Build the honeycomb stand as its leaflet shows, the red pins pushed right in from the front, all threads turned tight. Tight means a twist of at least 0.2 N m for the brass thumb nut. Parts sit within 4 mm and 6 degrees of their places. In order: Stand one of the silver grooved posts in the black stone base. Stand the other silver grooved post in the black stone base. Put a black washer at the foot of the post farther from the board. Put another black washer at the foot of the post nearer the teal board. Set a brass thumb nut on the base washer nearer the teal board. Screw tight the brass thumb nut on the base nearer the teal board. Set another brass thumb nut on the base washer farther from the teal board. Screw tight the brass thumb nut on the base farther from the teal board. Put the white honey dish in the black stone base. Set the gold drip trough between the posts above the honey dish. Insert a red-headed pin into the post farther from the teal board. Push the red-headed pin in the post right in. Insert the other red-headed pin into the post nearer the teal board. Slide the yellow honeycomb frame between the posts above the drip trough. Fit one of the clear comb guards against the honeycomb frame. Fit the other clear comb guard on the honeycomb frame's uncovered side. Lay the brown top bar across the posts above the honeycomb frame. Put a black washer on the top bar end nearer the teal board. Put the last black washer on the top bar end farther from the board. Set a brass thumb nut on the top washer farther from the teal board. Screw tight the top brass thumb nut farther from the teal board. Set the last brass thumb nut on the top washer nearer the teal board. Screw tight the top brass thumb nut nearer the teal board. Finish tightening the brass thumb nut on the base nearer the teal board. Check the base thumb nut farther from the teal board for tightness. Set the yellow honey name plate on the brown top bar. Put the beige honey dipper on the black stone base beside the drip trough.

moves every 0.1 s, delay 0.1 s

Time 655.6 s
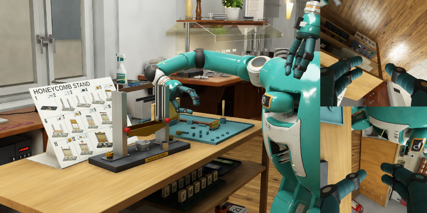C512 R532582649567550445551415485024t500479646i512520647m488521647e547542731 L589533514473596498498497400038t500528646i512473646m488473647e665517495

hold
R497498511502501503500t500498500i500502500m500501500
R494497524504502507500
R492495536506503511500
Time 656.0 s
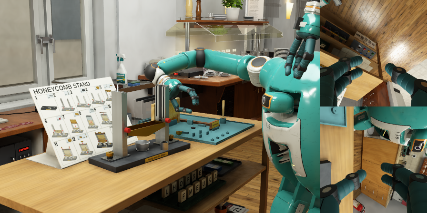C512 R531581652565553446553417482025t500478646i512521647m488521647e548541732 L588534514473596498498497400038t500528646i512473646m488473647e665517495

R490494545508504514500
R488493549509504515500
R488494550509504515500
R488494551509504515500
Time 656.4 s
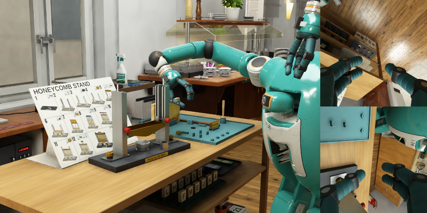C512 R526579675546574450569436468027t500477646i512522647m488522647e563529741 L589534514473596498498497400038t500528646i512473646m488473647e665517495

R488494551509504515500
R488494550509504515500
R489494550509504515500
R489494551509504516500
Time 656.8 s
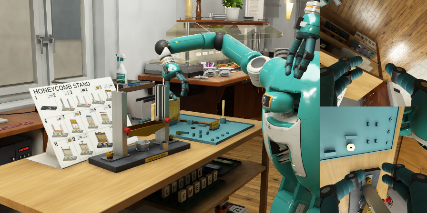C512 R520577698524588459579458456027t500477646i512522647m488522647e576520745 L589534514473596498498497400038t500528646i512473646m488473647e665517495

R488494551509504516500e528487505
R488494550509504515500
R488495549509504515500
R489497548509504515500
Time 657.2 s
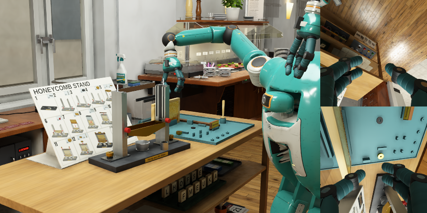C512 R515575718502595469583481448027t500477646i512522647m488522647e585515747 L589533514473596498498497400038t500528646i512473646m488473647e665517495

R490499542508504513500
R492507524505502508500
R495515507502501504500
R498513499501500501500
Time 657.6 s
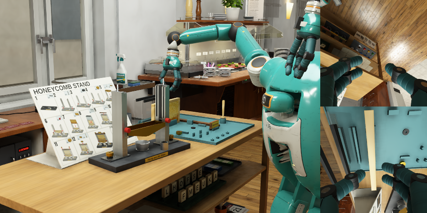C512 R510577732485596478582500443027t500477646i512522647m488522647e592512747 L589534514473596498498497400038t500528646i512473646m488473647e665517495

hold
R500500499
hold
R500501500
R498509499500501500500
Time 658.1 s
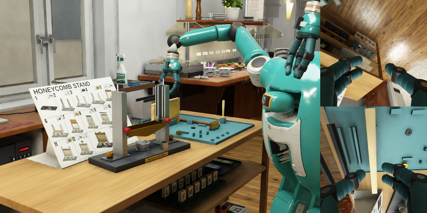C512 R510578732485597479582500443027t500477646i512522647m488522647e592512747 L589534514473596498498497400038t500528646i512473646m488473647e665517495

R497517498
R496522497
R497522496
R498520496
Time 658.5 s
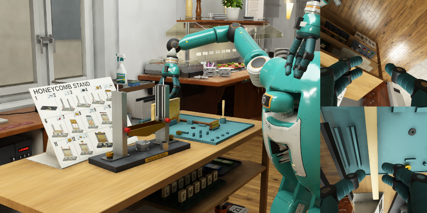C512 R508585731485597479582500442027t500477646i512522647m488522647e590513747 L589534514473596498498497400038t500528646i512473646m488473647e665517495

R498516496
R498509498
hold
hold
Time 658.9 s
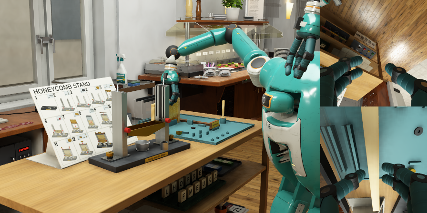C512 R507592730485597479582500442027t500477646i512522647m488522647e587514747 L589534514473596498498497400038t500528646i512473646m488473647e665517495

hold
Rt500506500i500495500m500494500
hold
Rt500506500i500495500m500494500
Rt500506500i500495500m500494500
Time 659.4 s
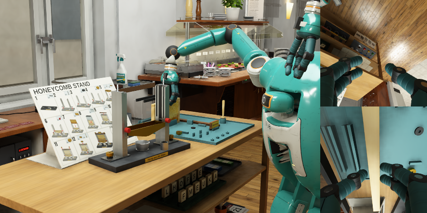C512 R507592730485597479582500442017t500483646i512517647m488517647e587514747 L589534514473596498498497400038t500528646i512473646m488473647e665517495

Rt500506500i500495500m500494500
Ri500495500m500498499
Rt500502499i500499500m500497499
Rt500509495i500494497m500491496
Rt500516492i500489495m500485494
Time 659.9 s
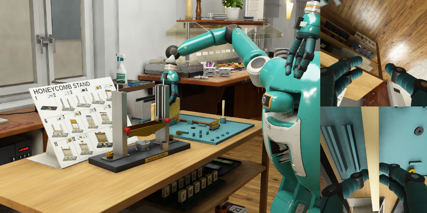C512 R507592730485597479582500442012t500486646i512515647m488515647e587514747 L589534514473596498498497400038t500528646i512473646m488473647e665517495

Rt500519491i500486494m500484493
Rt500520490i500485494m500482493
Rt500521490
hold
Ri500485493m500482492
hold
Re503505503
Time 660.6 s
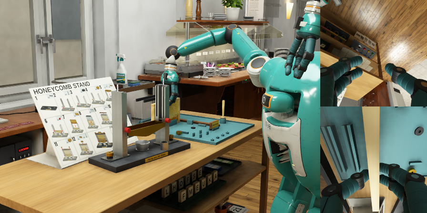C512 R507592730485597479582500442010t500487645i512514646m488514647e587514747 L589534514473596498498497400038t500528646i512473646m488473647e665517495

Re504510506
Re503511506
Re503510505
Re503510505
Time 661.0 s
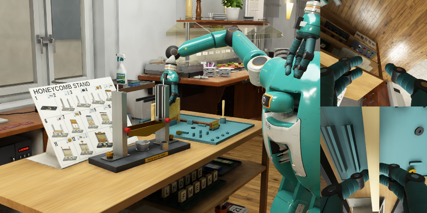C512 R508592730485597479582500442010t500487645i512513646m488514647e588518749 L589534514473596498498497400038t500528646i512473646m488473647e665517495

R500498500e503510505
Re502510505
R500499500e502511504
Re502511504
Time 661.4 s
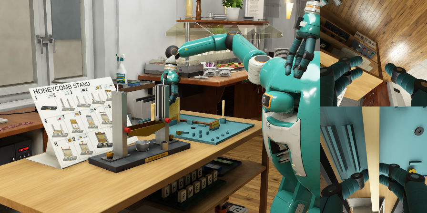C512 R508592730485597479582500442010t500487645i512513646m488514647e589523751 L589533514473596498498497400038t500528646i512473646m488473647e665517495

R500499500500501500500e502512504
Re502512504
R500499500e501512503
R500498500e501512503
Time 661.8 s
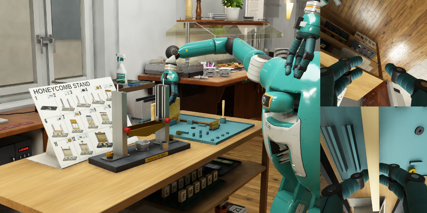C512 R508592730485597478581500442010t500487645i512513646m488514647e590529753 L589534514473596498498497400038t500528646i512473646m488473647e665517495

Re501513503
Re501513503
R500497500e500512502
R500486500e500507501
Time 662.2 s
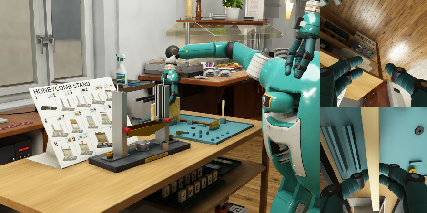C512 R508592730485596478581499442010t500487645i512513646m488514647e590534754 L589533514473596498498497400038t500528646i512473646m488473647e665517495

R501475499e500502500
R503464495e500499500
R507458488501501500500e500498500
R515465474e503499501
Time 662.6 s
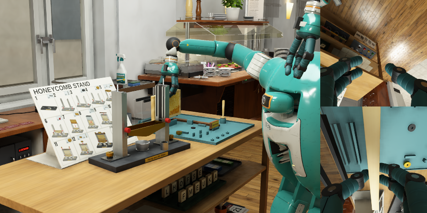C512 R509580728485596478581500442010t500487645i512513646m488514647e590535754 L589533514473596498498497400038t500528646i512473647m488473647e665517495

R522476462500501500500e505501501
R525481456e505501501
R526481455500501500500
R526480456500501500500
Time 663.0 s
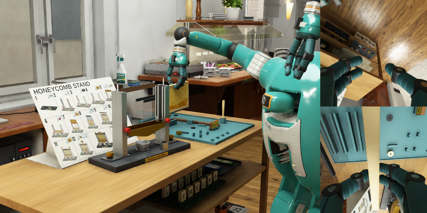C512 R518569712484597479580500440010t500487645i512513646m488514647e591535754 L588534514473596498498497400038t500528646i512473646m488473647e665517495

R526481456500501499500e491497498
R526481455499501499500e487496497
R525481455499501500500e484492495
R525481456500501500500e479488492
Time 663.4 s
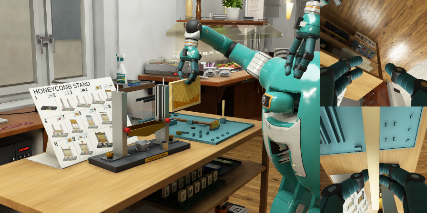C512 R530561692484597480579500439010t500487645i512513646m488514647e588533753 L589533514473596498498497400038t500528646i512473646m488473647e665517495

R526481456500501499500
R526480455499501499500
R525481455499501500500
R523480455499501500500
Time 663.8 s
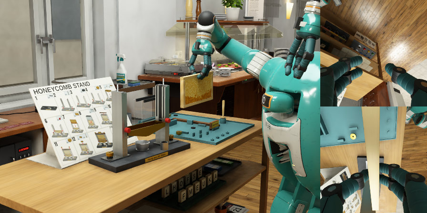C512 R542553673485597481578500438010t500487645i512513646m488514647e578526749 L589534514473596498498497400038t500528646i512473646m488473647e665517495

R518479454499501499500
R505478454499502499500
R490478454
R475479459500501500500e472475460
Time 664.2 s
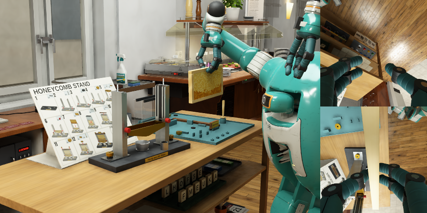C512 R546543650485597481577499436010t500487645i512513646m488514647e559512731 L589534514473596498498497400038t500528646i512473646m488473647e665517495

R466480464500501500500e478479463
R462480467
R461481468500501500500
R460482468
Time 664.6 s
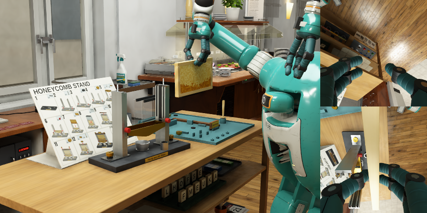C512 R532536636485597482576499435010t500487645i512513646m488514647e551505718 L589534514473596498498497400038t500528646i512473646m488473647e665517495

R460481467499501500500
R461481468
R462481468500502501500
R463482469e493490454
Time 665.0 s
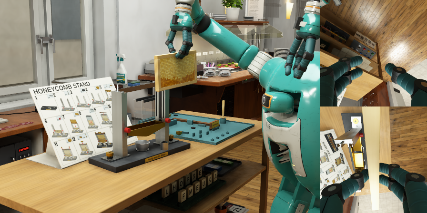C512 R515528622486597481575498434010t500487645i512513646m488514647e544502700 L588534514473596498498497400038t500528646i512473646m488473647e665517495

R466483471500501501500e497491456
R473485478
R482490485
R491493493
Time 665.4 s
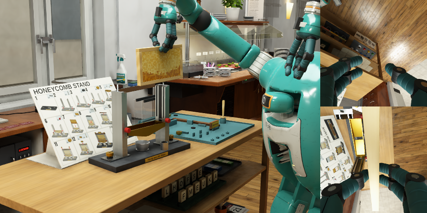C512 R500521609485597482574499433010t500487645i512513646m488514647e541498678 L588534514473596498498497400038t500528646i512473646m488473647e665517495

hold
hold
hold
R493499506
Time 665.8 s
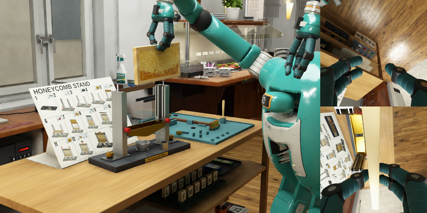C512 R500521609485597482574499433010t500487645i512513646m488514647e542498677 L589534514473596498498497400038t500528646i512473646m488473647e665517495

R486499512499501500500
R483499517
R482499518498500500500
R481499518
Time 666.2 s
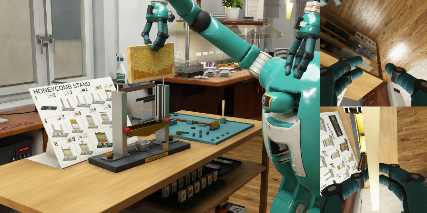C512 R492521616484597480573498432010t500487645i512513646m488514647e540500680 L588534514473596498498497400038t500528646i512473646m488473647e665517495

R482499516499500501500
R485503513499500501500
R489508511
R494511506
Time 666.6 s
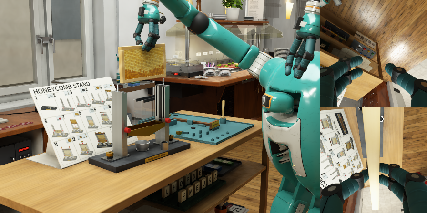C512 R485523622484596479574498432010t500487645i512513646m488514647e539502682 L589534514473596498498497400038t500528646i512473646m488473647e665517495

R499511502
R501507500
R501502500
hold
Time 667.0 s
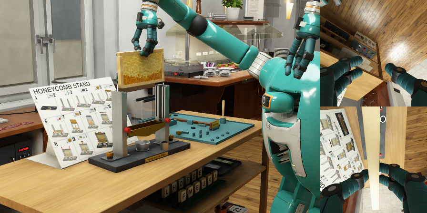C512 R485526622484596479573498432010t500487645i512513646m488514647e538504684 L589534514473596498498497400038t500528646i512473646m488473647e665517495

hold
R500494500
R501489500
R501486499
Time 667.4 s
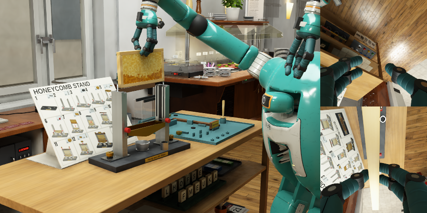C512 R485525622484596479574498432010t500487645i512513646m488514647e539503683 L588534514473596498498497400038t500528646i512473646m488473647e665517495

R501488499
R500493500
hold
hold
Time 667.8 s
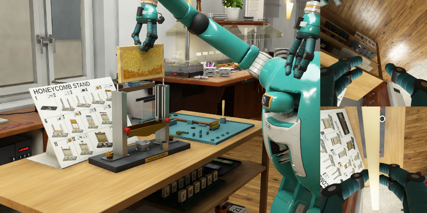C512 R485522622484596479574498432010t500487645i512513646m488514647e539502681 L589534514473596498498497400038t500528646i512473646m488473647e665517495

hold
R502502500499499502500
R502506500499499504500
R501507501
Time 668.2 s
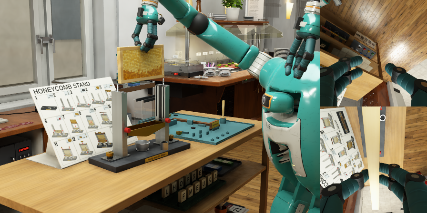C512 R485523622481596478574499433010t500487645i512513646m488514647e539502684 L589534514473596498498497400038t500528646i512473646m488473647e665517495

R501506501
R501504500
hold
R500499500
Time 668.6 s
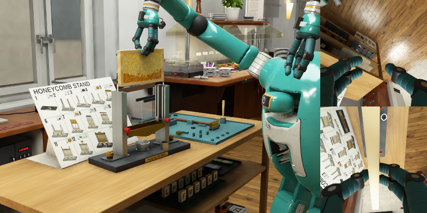C512 R485525622481596478574500433010t500487645i512513646m488514647e539503686 L588534514473596498498497400038t500528646i512473646m488473647e665517495

hold
hold
hold
R500499499505500501500
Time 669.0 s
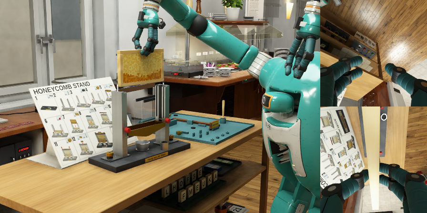C512 R485526622481596478574500433010t500487645i512513646m488514647e539503686 L589534514473596498498497400038t500528646i512473646m488473647e665517495

R500499498509500501500
R499500497508500500500
R498501497504500499500
R499503498
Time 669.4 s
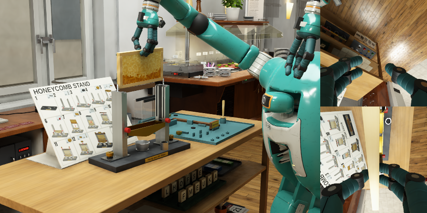C512 R485526621480597488574507433010t500487645i512513646m488514647e539502679 L589534514473596498498497400038t500528646i512473646m488473647e665517495

R500504500
R501504501
R501504500
R500503499
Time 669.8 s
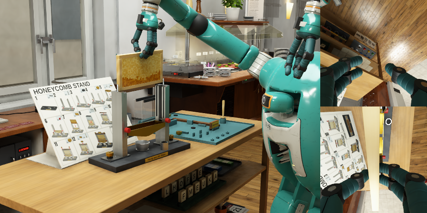C512 R485528621481597488574506433010t500487645i512513646m488514647e538503680 L589534514473596498498497400038t500528646i512473646m488473647e665517495

R499501499501500500500
R499500499
R500500500499500500500
R501502501498500502500
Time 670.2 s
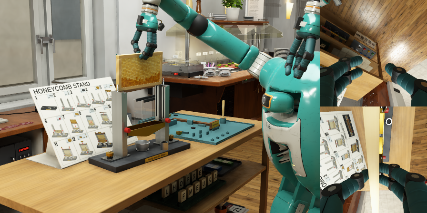C512 R484529621480597488574507433010t500487645i512513646m488514647e538503680 L589534514473596498498497400038t500528646i512473646m488473647e665517495

R502504503498500503500
R502504503497500503500
R502507504497500502500
R502510503
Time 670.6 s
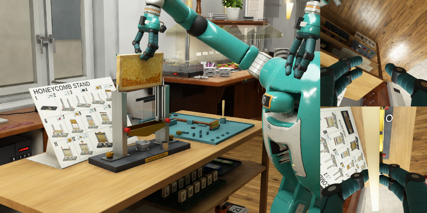C512 R485530621476595483574507433009t500487645i512513646m488514647e539504687 L589534514473596498498497400038t500528646i512473646m488473647e665517495

R501513503
R500513503
R499515503
R499513503
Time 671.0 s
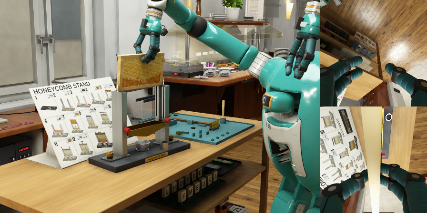C512 R486532621475595482574507433008t500488645i512513645m488513646e538505689 L589534514473596498498497400038t500528646i512473646m488473647e665517495

hold
hold
R498508503
R498506503
R498499503500500498500
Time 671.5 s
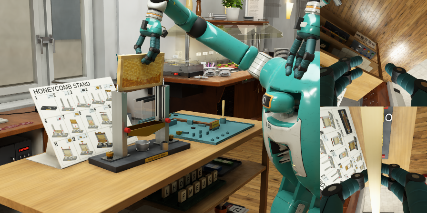C512 R486533622476595482574507433008t500488645i512513645m488513646e538506690 L589534514473596498498497400038t500528646i512473646m488473647e665517495

R498490502499500497500
R499482501498500498500
R500476499497500499500
R501477499497500498500
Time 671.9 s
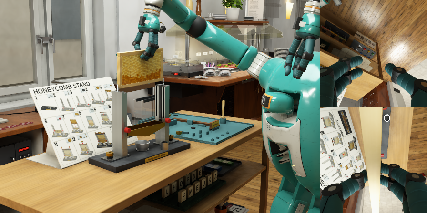C512 R485527622479596480574502433008t500487645i512513645m488513646e539504687 L588533514473596498498497400038t500528646i512473646m488473647e665517495

R500481499498500498500
R500489500
hold
hold
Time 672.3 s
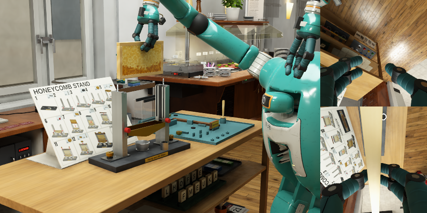C512 R486522622481596478574500433008t500487645i512513645m488513646e539502684 L588534514473596498498497400038t500528646i512473646m488473647e665517495

R500499500
hold
R501500499
R507501494
